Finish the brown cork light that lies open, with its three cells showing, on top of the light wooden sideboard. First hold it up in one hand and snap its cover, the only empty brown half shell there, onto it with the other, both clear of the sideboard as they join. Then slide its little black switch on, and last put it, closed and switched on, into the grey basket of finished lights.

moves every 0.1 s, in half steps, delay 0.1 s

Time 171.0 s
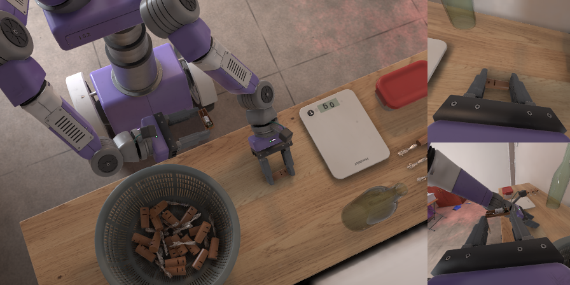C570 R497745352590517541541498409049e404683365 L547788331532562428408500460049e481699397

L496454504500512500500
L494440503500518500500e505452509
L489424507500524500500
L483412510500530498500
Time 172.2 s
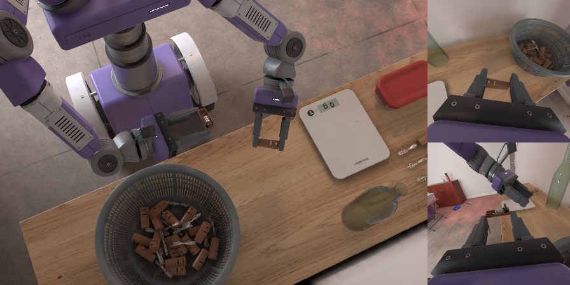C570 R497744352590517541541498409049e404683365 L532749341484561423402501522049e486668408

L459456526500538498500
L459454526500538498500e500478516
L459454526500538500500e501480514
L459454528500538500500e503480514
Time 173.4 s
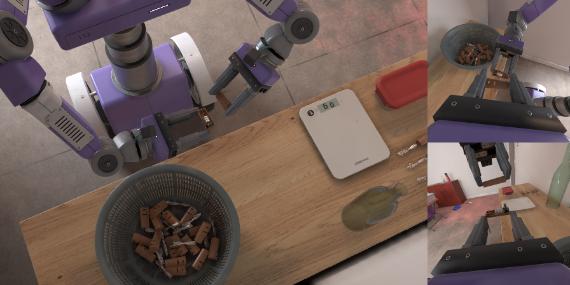C570 R497744352590517541541498409049e404683365 L503726355434562458449503586049e483658414

L463530484500514500500
L481528490500508500500
L494524495
L498520498e497514490
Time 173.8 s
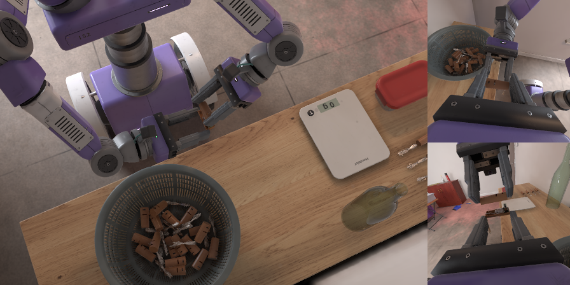C570 R497744352590517541541498409049e404683365 L496733352430562465457503590049e483662411

L500514500
L500508500
L500504500
L500502500
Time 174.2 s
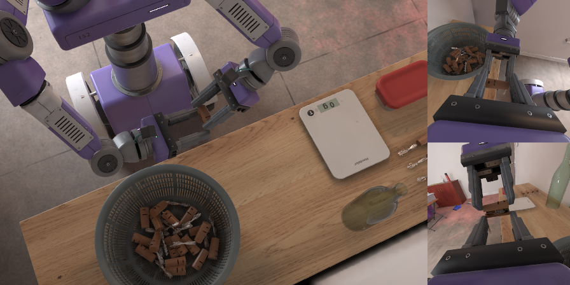C570 R497744352590517541541498409049e404683365 L496735352430562465457503590049e482664410

hold
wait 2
L500502500
L500504500
L500504500
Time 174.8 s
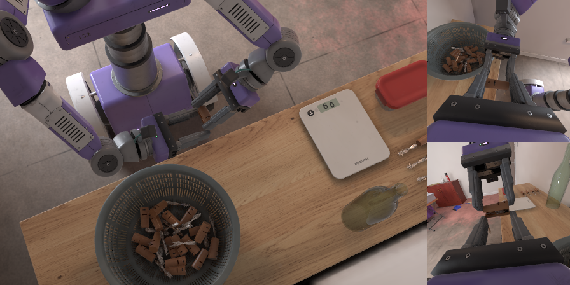C570 R497744352590517541541498409049e404683365 L496735352430562465457503590049e482664410

L500504500
L500504500
hold
hold
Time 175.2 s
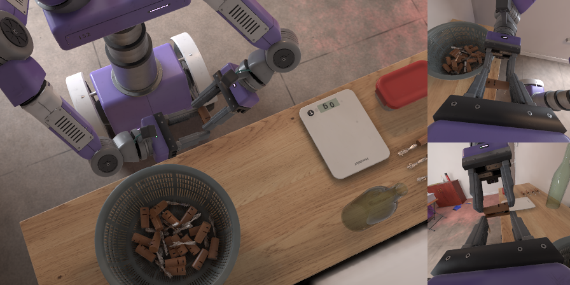C570 R497744352590517541541498409049e404683365 L496736352430562465457503590049e482664409

hold
L500502498
L498502498
L498502498
L498502500
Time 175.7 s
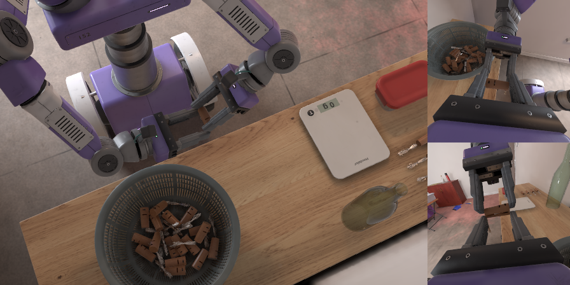C570 R497744352590517541541498409049e404683365 L495737352430562465457503590049e482664409

L500504500
L500506500
hold
hold
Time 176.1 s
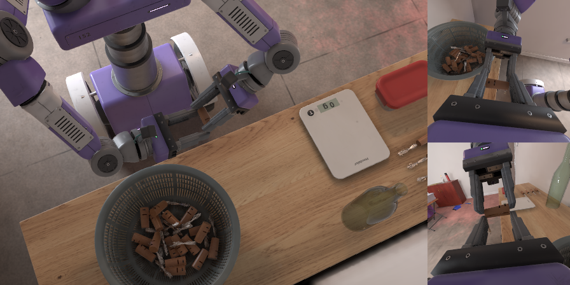C570 R497745352590517540541498409049e404683365 L495737351430562465457503590049e482665409

hold
hold
hold
R500496500
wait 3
R500494500 L500506500
R500490500 L498510500
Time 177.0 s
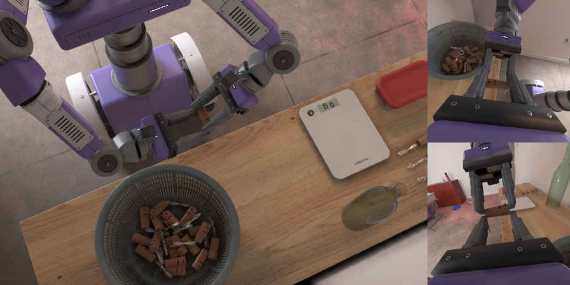C570 R497744352590517540541498409049e404683365 L495737351430562465457503590049e483665409

R500488500 L498512500
R502484502 L498516500
R502482502 L498520500
R504480502 L496522498
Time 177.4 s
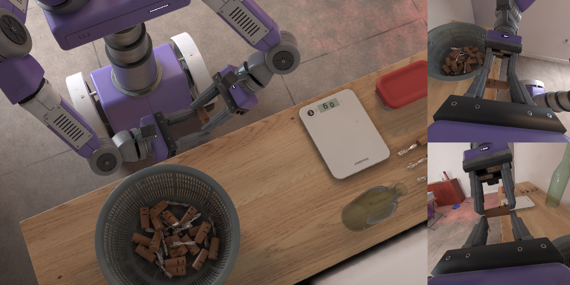C570 R497744352590519540541499409049e404681365 L495737351429561464457503590049e483665409

hold
hold
hold
R506488505 L500516502
R506494505 L502510502503498494500
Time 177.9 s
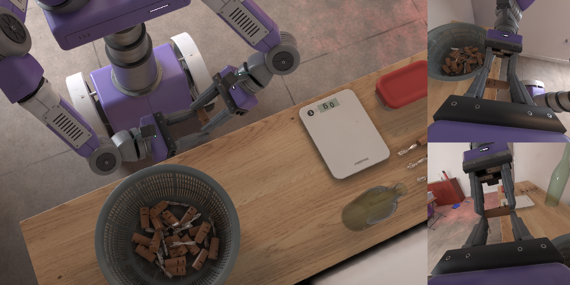C570 R497744352590520540541499409049e404681366 L495737351429561464457503590049e483665409

R504498502 L502504502
R500500500 L500498500500500496500
R500502500
hold
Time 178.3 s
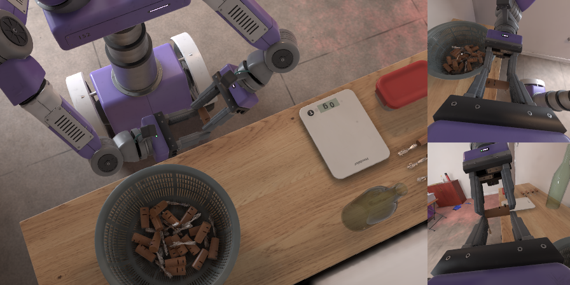C570 R497744352590516541541498409049e404683365 L495737351431563464457504590049e482664410

hold
hold
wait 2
R498506500
hold
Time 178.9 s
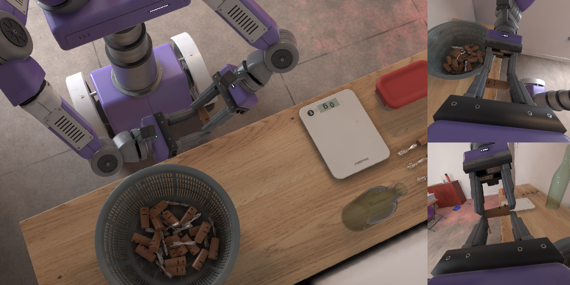C570 R497744352590516541541498409049e404683365 L495737351431563464457504590049e482664410

L500498500
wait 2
L500500500
L500502500500500500510
L502502500500500500508
hold
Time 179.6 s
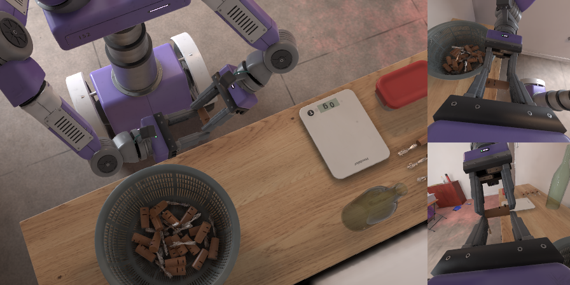C570 R497744352590516541541498409049e404683365 L495738351431563464457504590049e482664409

hold
hold
hold
L500498500
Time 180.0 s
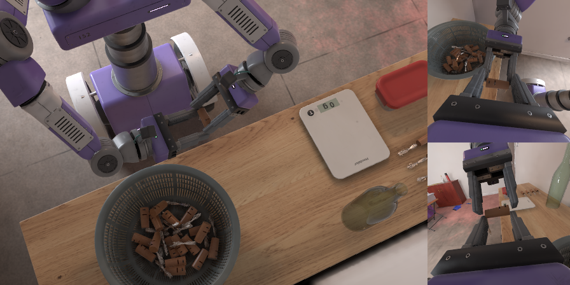C570 R497745352590517541541498409049e404683365 L495738351431563464457504590057e482664410

L500488500
R500500500 L498478502502500498500e489490505
L498476502505500492500e477486506
L500484504507500485500
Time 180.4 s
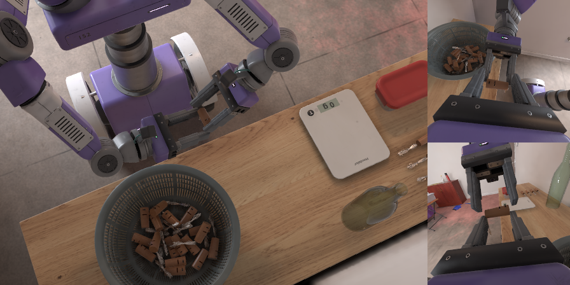C570 R497745352590517541541498409049e404683365 L495734352432564465457503590057e480662410

R500500500 L499494506512500477500
L499500508517500471500
L499502510519500470500
L501502510517500469500
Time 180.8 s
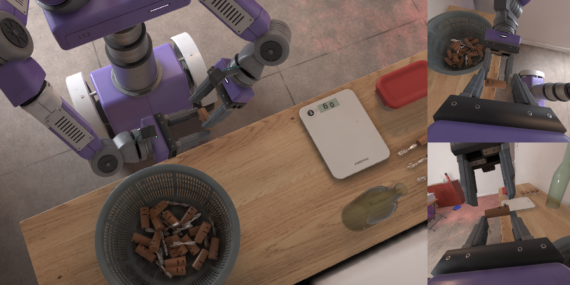C570 R497745352590517541541498409049e404683365 L495733353444578472457502590057e471660412

L501502508515500471500e450506501
L501502508514498475500
L499502506512498481500
L500504504507500487500
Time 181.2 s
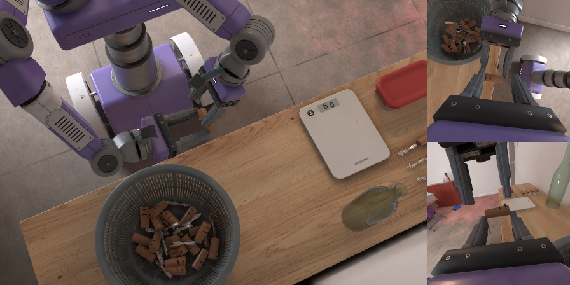C570 R497745352590517541541498409049e404683365 L495733355461590481457501590057e462661412

L500512502505500492500
L500518502502500496500
L500518500
L500516500
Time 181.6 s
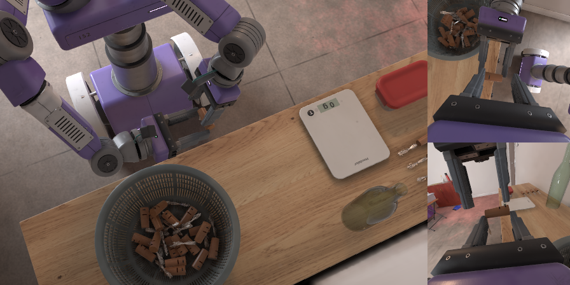C570 R497745352590517541541498409049e404683365 L495736355466593484457500590057e460662412

L498510498
L496506498
L494504497
L492502497
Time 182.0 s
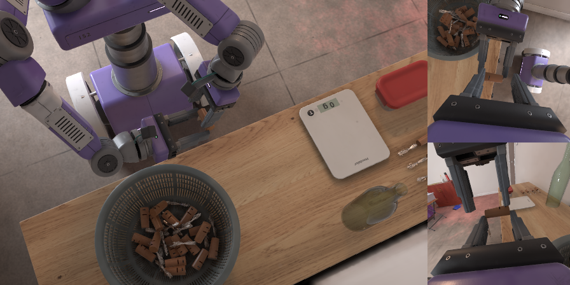C570 R497745352590518540541499409049e404683365 L495737355466593483457501590057e460662412

L494498499
L498490502
L510478505
L517472508e510492503
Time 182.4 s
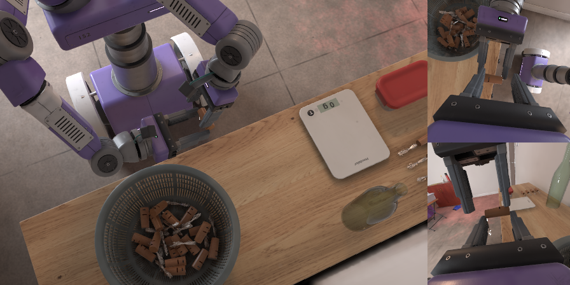C570 R497744352590517541541498409049e404683365 L494736355467593483457501590057e459662412

L515480507
hold
hold
hold
